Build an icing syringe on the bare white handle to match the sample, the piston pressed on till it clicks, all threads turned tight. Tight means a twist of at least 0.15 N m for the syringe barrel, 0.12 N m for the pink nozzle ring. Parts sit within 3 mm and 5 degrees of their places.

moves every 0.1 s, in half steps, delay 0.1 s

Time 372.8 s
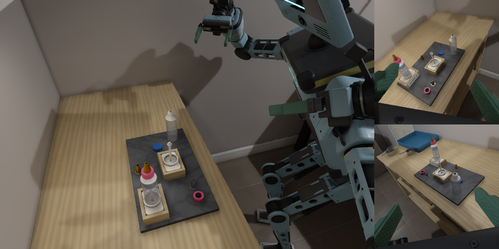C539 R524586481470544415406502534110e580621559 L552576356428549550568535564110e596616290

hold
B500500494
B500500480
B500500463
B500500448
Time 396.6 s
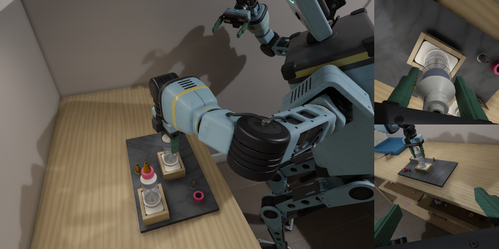C539 R542586510448544427419502559110e618621570 L487638390500600500563500422054e533578327

L500500500500386500500
L500500500500386500500e500500500
L500498500500386502500
L500500500500386502500
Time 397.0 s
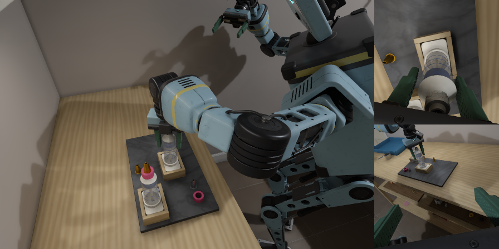C539 R542586510448544427419502559110e618621570 L487638390500600500600500496054e533576328

L500498502502386500500
L500500500502386500500e500496502
L500500500500386500500
L500500500500386500500
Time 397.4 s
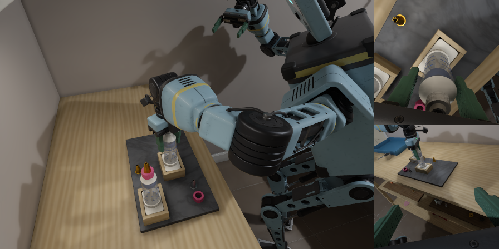C539 R542586510448544427419502559110e618621570 L487638390500600500569500573054e533575328

L500498500500386500500e500494502
L500500500500386500500
L500500500500386500500
L500500500500386500500e500496502
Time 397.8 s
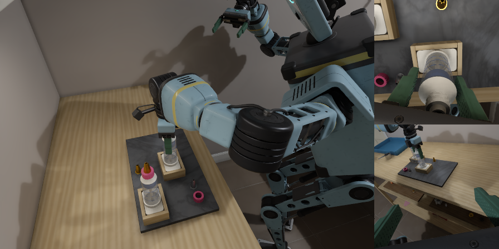C539 R542586510448544427419502559110e618621570 L487638390500600500491500600054e534573328

L500500500500386500500
L500500500500390500477
L500498500500424500500
L500500500500470500500
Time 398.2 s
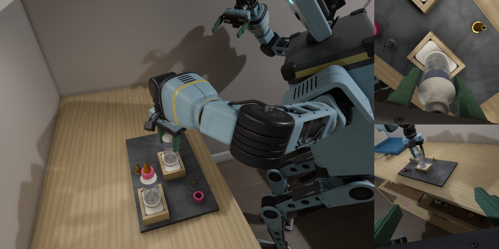C539 R542586510448544427419502559110e618621570 L487638390500600500422500562045e534572329

L500500500500494500500
L500500500500502500500
L500500500500536500500e498508498
L500502500500580500500
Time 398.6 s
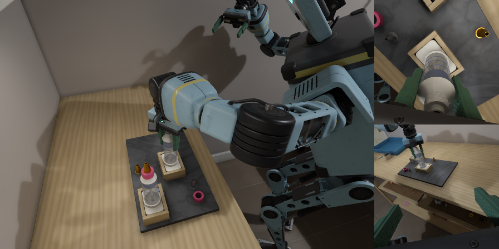C539 R542586510448544427419502559110e618621570 L487638390500600500420500560043e534571329

L500504500500602500500
L500504500500606500500e498510498
L500504498500608500500
L500504498500606500500
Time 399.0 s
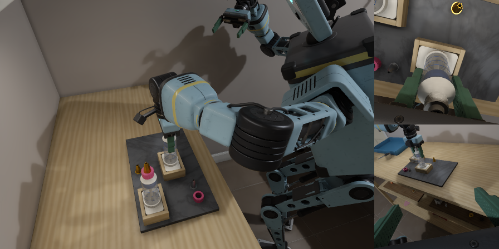C539 R542586510448544427419502559110e618621570 L487638390500600500482500598043e534573329

L500504498498606500500e498510498
L500504498498608500500
L500504498498608500500
L500504498498606500500
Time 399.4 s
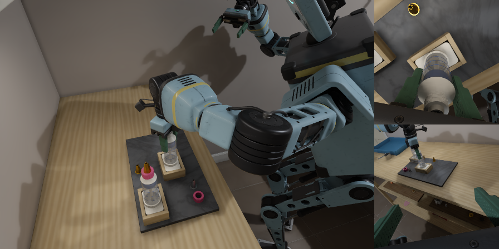C539 R542586510448544427419502559110e618621570 L487638390500600501558500581043e533575328

L499504496498606500500e498510498
L499504496498606500500
L499504496498608500500
L499504496498608500500
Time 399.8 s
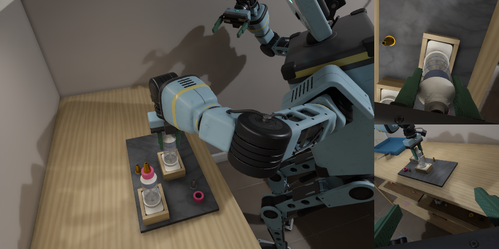C539 R542586510448544427419502559110e618621570 L487638390500600501599500516043e533576328

L499504496498606500500e498510498
L499504496496606501500
L498504496496606501500
L498504496498608500500
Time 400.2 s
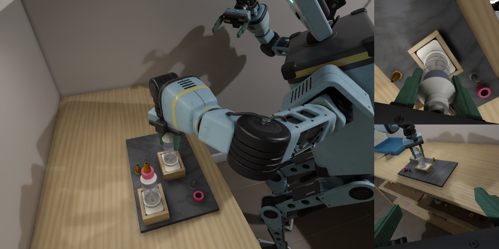C539 R542586510448544427419502559110e618621570 L487638390500600501580500440043e533577328

L498504496498608502500e498512498
L498504496498604502500
L498504496498570502500
L498504498498528502500
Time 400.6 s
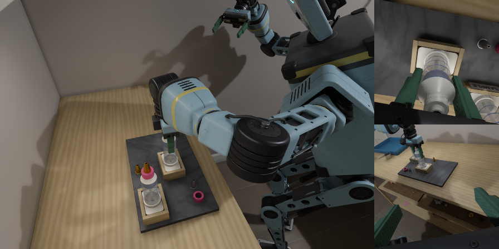C539 R543586510448544427419502559110e618621570 L487638390501600501513501401043e533579327

L498504498498506502500
hold
L500500500500500500500
hold
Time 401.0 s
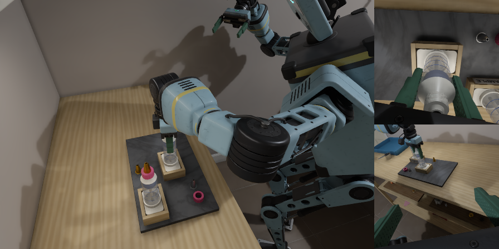C539 R543586510448544427419502559110e618621570 L487638390500600501510501401043e533578327

hold
hold
L500500500500500500511
hold
L498500500500498500500
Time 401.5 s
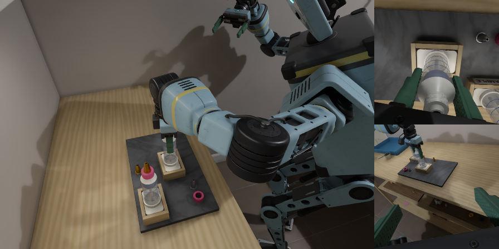C539 R542586510448544427419502559110e618621570 L487638390500600501510501401051e533578327

L498502498498470500500
L498502498498430500500
L500502498500402502500
L500502500500392502500e502500498
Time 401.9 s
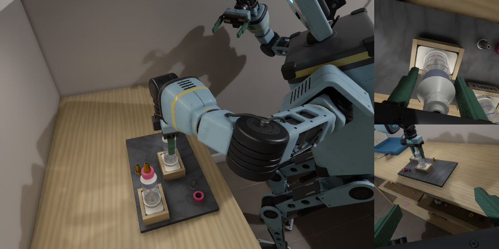C539 R542586510448544427419502559110e618621570 L487639390500600500534500406054e533578328

L500500500500388500500
L500500500502388500500
L500498500502388502500
L500500500500388500500e500500500
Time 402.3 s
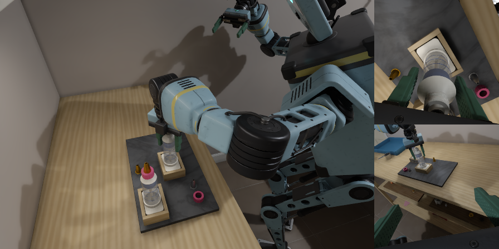C539 R542586510448544427419502559110e618621570 L486639390500600500592500461054e533577328

L500498500500388500500
L500500500500390500500
L500498500500388500500
L500500500500388500500e500494502
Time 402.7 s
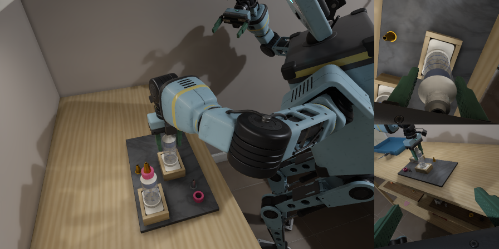C539 R542586510448544427419502559110e618621570 L487639390500600500591500542054e533576328

L500500500500388500500
L500500500500388500500
L500498500500390502500e502494500
L500500500500388502500
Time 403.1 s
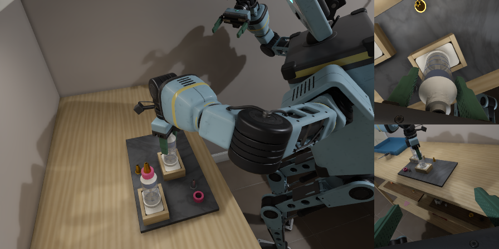C539 R542586510448544427419502559110e618621570 L487638390500600500530500595054e533574329

L500500500500388500500e500500500
L500500500500388500500
L500502500500414500477
L500498502500458500500
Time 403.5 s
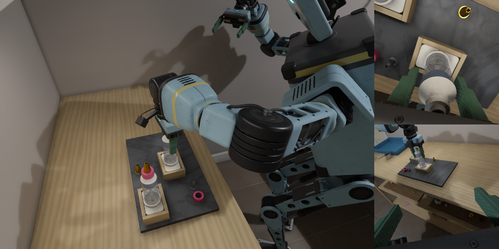C539 R542586510448544427419502559110e618621570 L487639390500600500449500586054e534573329

hold
hold
L500500500500524500500
L500502500500566500500
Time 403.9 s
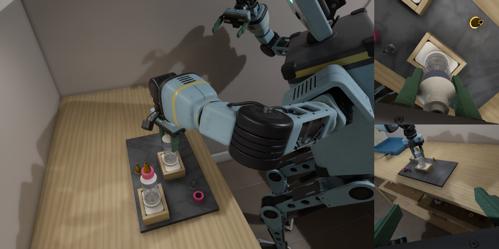C539 R542586510448544427419502559110e618621570 L487638390500600500434500575043e534572329

L500502500500596500500
L500502498500604500500e499510496
L500504498500604500500
L500504498500604500500
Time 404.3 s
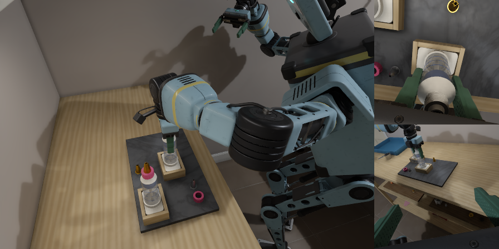C539 R542586510448544427419502559110e618621570 L487639390500600500499500600043e533574328

L500504498500606500500e498510498
L500504498498606500500
L500504498498604500500
L500504498498606500500e498510498
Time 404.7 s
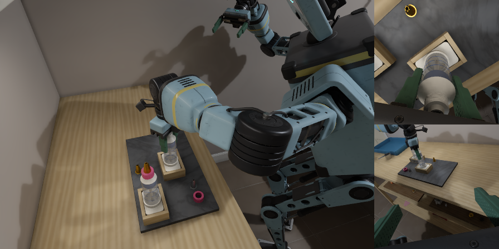C539 R542586510448544427419502559110e618621570 L487639390500600501563500578043e533575328

L499504496498606500500
L499504496498606500500
L499504496498604500500
L499504496496604501500e498506500
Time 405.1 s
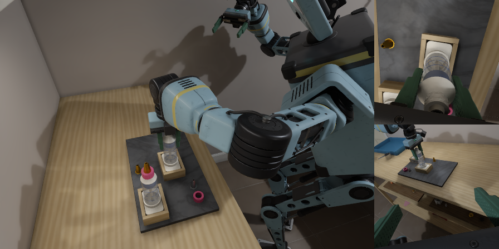C539 R542586510448544427419502559110e618621570 L487639390500600501599500510043e533576328

L498504496496606501500
L498504496496606501500
L498504496498604500500e498506500
L498504496498604500500
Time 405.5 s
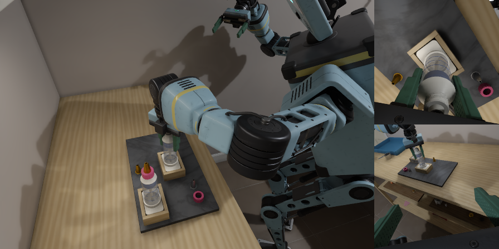C539 R543586510448544427419502559110e618621570 L487639390500600501578500437043e533577328

L498504496498600502500
L498504496498590502500
L498504496498574502500e500506498
L498504498498558502500
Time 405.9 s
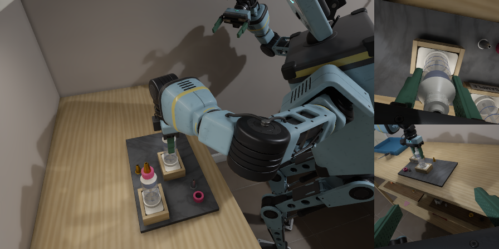C539 R543586510448544427419502559110e618621570 L487639390501600501516501401043e533578327

L498504498498538502500
L498504498498518502500
hold
hold
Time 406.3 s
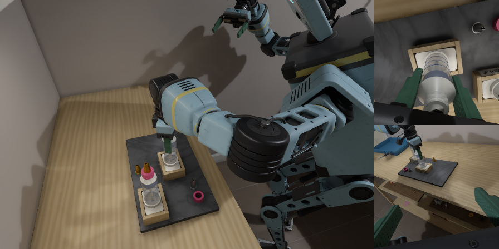C539 R543586510448544427419502559110e618621570 L487639390501600501487501401043e533578327

L500500500500500500500
hold
hold
hold
L498500500500500500517
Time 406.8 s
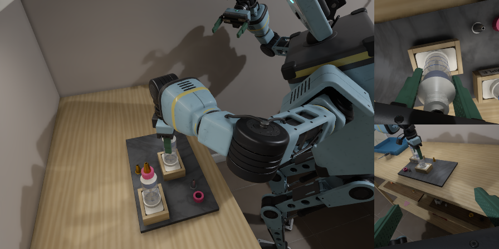C539 R542586510448544427419502559110e618621570 L487639390501600501487501401043e533578327

hold
L500502500
hold
hold
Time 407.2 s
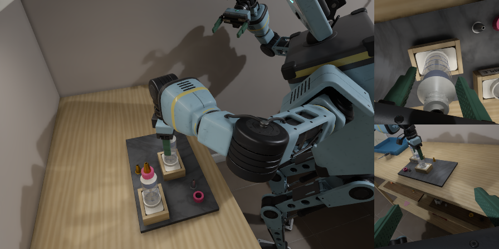C539 R542586510448544427419502559110e618621570 L487639390501600501487501401060e533578328

hold
L498486498498486502500
L498472498498468502500
L500456498500446500500
L500442498500430500500
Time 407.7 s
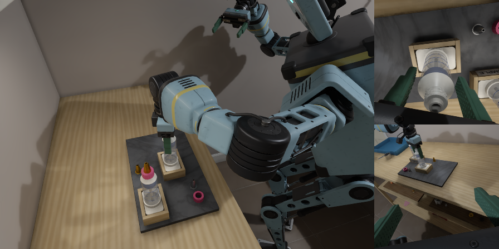C539 R542586510448544427419502559110e618621570 L487636390500600500499500400060e533577328

L496432499500420500500
L490430499500414500497e501476510
L475444497500412500500e494480517
L459462493500412500500e491478523
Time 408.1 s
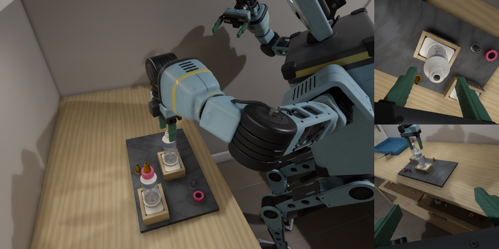C539 R542586510448544427419502559110e618621570 L485622390500600500554500416056e534572329

L444478491500412500500e486480530
L436490492500412500496e482486535
L447502495500412500500e484492530
L463514495500412500497e488498520
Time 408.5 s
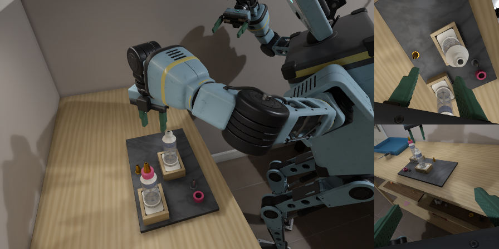C539 R542586510448544427419502559110e618621570 L473617388500600500597500474053e530567337

L473526495500412502500e490502513
L473538497500412502497e491506511
L473554497500412500500e488510514
L473564495500412500500e484516514
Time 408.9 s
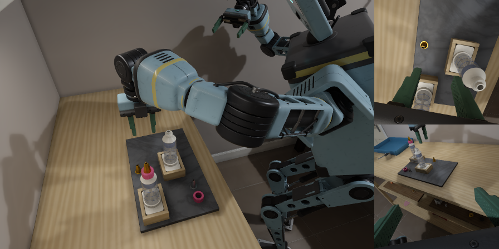C539 R542586510448544427419502559110e618621570 L467622387500600500595500531047e528568339

L473576497500412500500e485522512
L473586497500414502496e482528514
L475584497500426502500
L481574496500440500500
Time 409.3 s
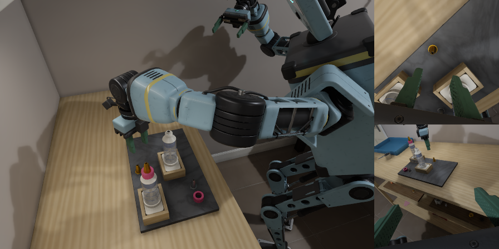C539 R542586510448544427419502559110e618621570 L462638387500600500556500583043e525572342

L488552500500460500500
L494534501500476502500
L496516501500488502500
hold
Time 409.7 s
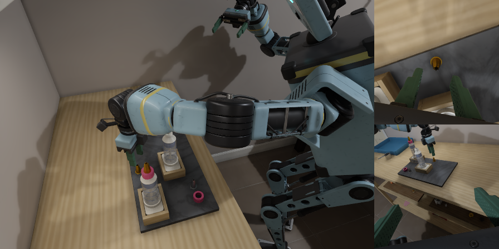C539 R542586510448544427419502559110e618621570 L459651386500600500525500597043e522577345

hold
hold
L500518500
L498538498
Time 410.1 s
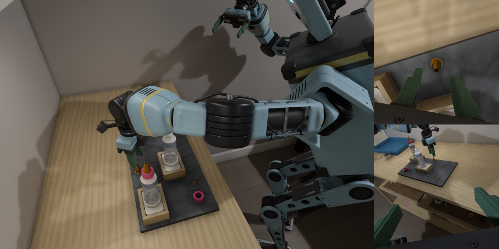C539 R542586510448544427419502559110e618621570 L459651386500600500525500597043e522576345

L496552499
L496552501500500500488
L500540502
L500522500
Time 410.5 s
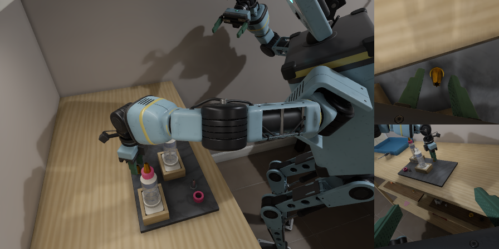C539 R542586510448544427419502559110e618621570 L458662386500600500525500597031e521580347

L500508500
hold
hold
hold
hold
L500500500500500500483
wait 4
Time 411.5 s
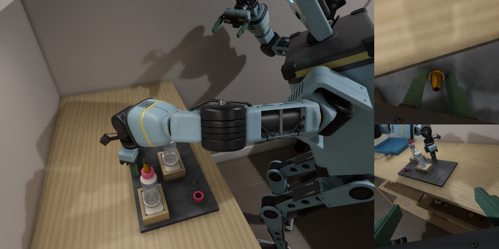C539 R542586510448544427419502559110e618621570 L458664386500600500525500597031e520581347

hold
hold
hold
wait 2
L502474500
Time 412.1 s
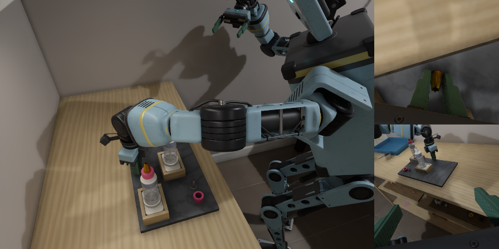C539 R542586510448544427419502559110e618621570 L458664386500600500525500597018e520581347

L506446501500498500500e510480487
L519418504500492500500e519466477
L531404504500488500500e525458473
L539396505500486500500e529454472
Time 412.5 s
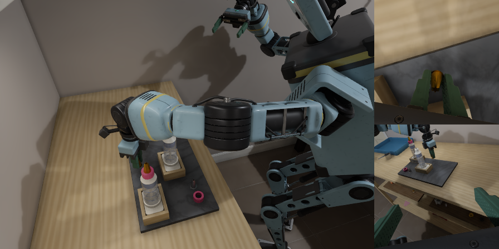C539 R542586510448544427419502559110e618621570 L460653386500600500522500598018e522577344

L545394504500484498500e529458474
L551398506500480498500
L558404509500478498500
L568418512500476498500
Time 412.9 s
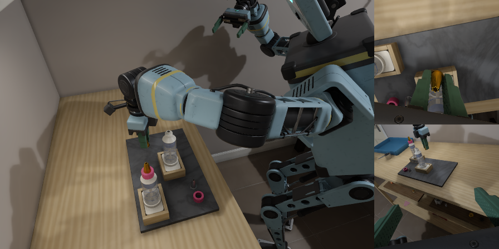C539 R542586510448544427419502559110e618621570 L469631388499600500510500599018e529568338

L572438511500474498500
L562468510500478498500
L547490508500484498500
L527500505500490498500
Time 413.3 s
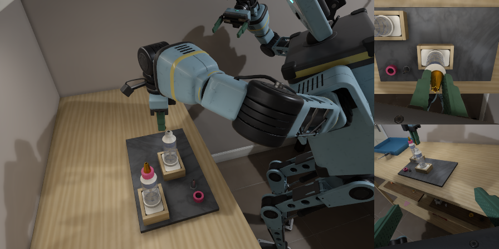C539 R543586510448544427419502558110e618621570 L483617390499600500492500600018e536562332

Le499508494
hold
hold
L498510498
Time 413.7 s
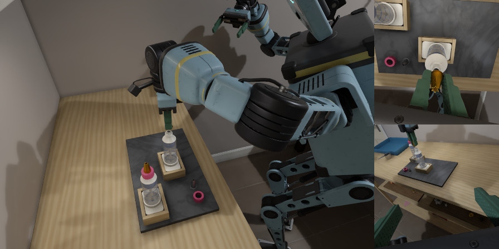C539 R542586510448544427419502559110e618621570 L486617391500600500488500599018e537563331

L498518498
L498520498
L498516500
L500514500
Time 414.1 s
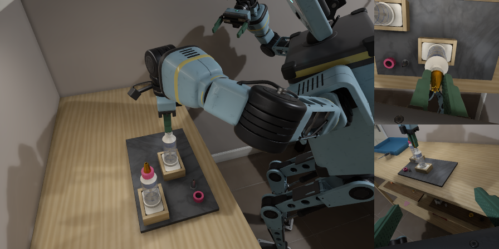C539 R542586510448544427419502559110e618621570 L486620390500600500488500599018e536564331

L500512500
L500510500
L500508500
hold
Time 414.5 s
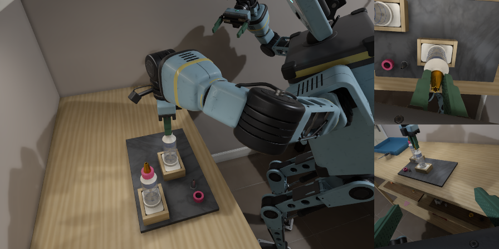C539 R542586510448544427419502559110e618621570 L486622390500600500488500599018e536564331

L500506500
hold
hold
L500500500
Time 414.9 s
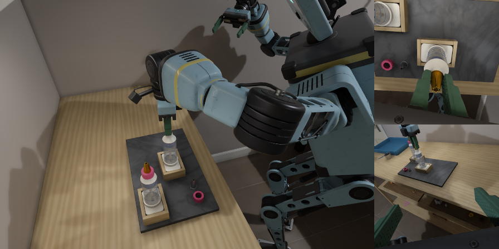C539 R542586510448544427419502559110e618621570 L486623390500600500488500599018e536564331

hold
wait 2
L500500500500500500520
hold
hold
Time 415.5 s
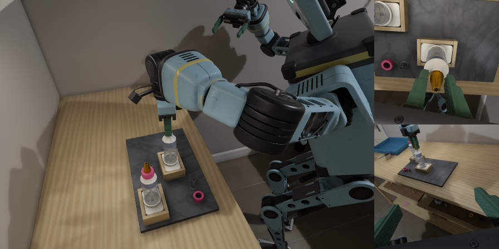C539 R542586510448544427419502559110e618621570 L486623390500600500488500599032e536564331

hold
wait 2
L500476500
L503454496500498500500
L514448482500492502500
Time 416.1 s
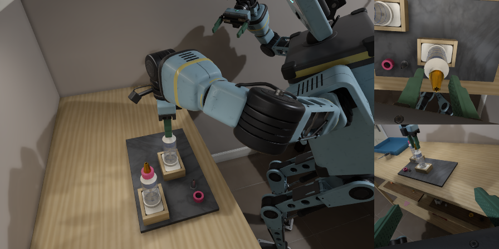C539 R542586510448544427419502559110e618621570 L486621390500600500488500599038e536564331

L528456466500482500503
L547468440500472500500
L559484422500462500504
L555504426500456498500
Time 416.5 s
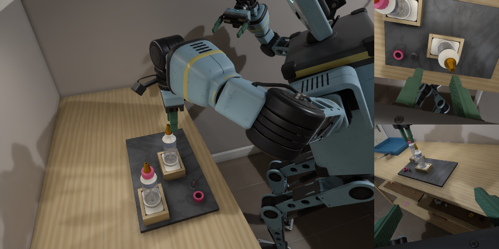C539 R542586510448544427419502559110e618621570 L492611383499600500476500597041e542564324

L545524440500452498503e534566447
L538558451500446498500e528586452
L534592453500444498500
L529610458500450498500
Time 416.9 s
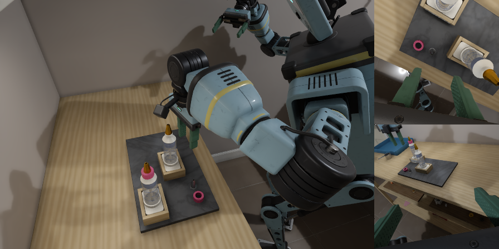C539 R542586510448544427419502559110e618621570 L502616369500600500443499582046e551579311

L526614466500458500503
L521612475498466500500
L518600480498474500500
L510572485500482500500
